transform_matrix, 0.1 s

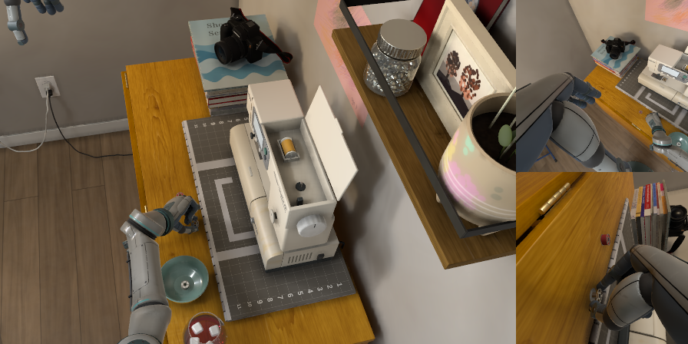R 598 111 13, 56 -24 -79, 41 91 1, 1, tips 14 32 122, 16 64 122, 6 33 80, -8 30 72, -17 31 63. L 396 199 659, 7 -36 -93, -58 -77 26, 93, tips 15 10 122, 21 -103 119, 4 -105 123, -13 -106 119, -28 -102 98. Camera 369 -548 1222, 31 50 -81, 89 -45 6
right matrix: -0.721 0.409 0.560 0.598 0.330 0.913 -0.242 0.111 -0.610 0.010 -0.792 0.013; gripper: 0.001; thumb: 0.014 0.032 0.122; index: 0.016 0.064 0.122; middle: 0.006 0.033 0.080; ring: -0.008 0.030 0.072; little: -0.017 0.031 0.063
left matrix: 0.809 -0.584 0.071 0.396 -0.525 -0.770 -0.362 0.199 0.266 0.256 -0.929 0.659; gripper: 0.093; thumb: 0.015 0.010 0.122; index: 0.021 -0.103 0.119; middle: 0.004 -0.105 0.123; ring: -0.013 -0.106 0.119; little: -0.028 -0.102 0.098

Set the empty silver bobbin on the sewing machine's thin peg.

right matrix: -0.721 0.409 0.560 0.599 0.330 0.913 -0.242 0.111 -0.609 0.010 -0.793 0.013; gripper: 0.000; thumb: 0.016 0.036 0.121; index: 0.016 0.059 0.121; middle: 0.006 0.033 0.079; ring: -0.008 0.030 0.069
left matrix: 0.809 -0.584 0.071 0.397 -0.525 -0.770 -0.362 0.198 0.266 0.255 -0.930 0.659
